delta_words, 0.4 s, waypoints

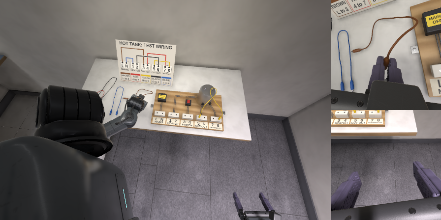R 349 708 -50, 9 65 75, 99 -14 0, 94. L -160 785 470, -7 79 60, 84 38 -39, 10. Base. Head 71 63. Camera 1770, 0 89 45, 100 0 0

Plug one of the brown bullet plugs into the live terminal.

R right 0 L right 64 down 3 near 40 tipaway 14 ccw 1 tipright 20 close 10 B500500500 E499500
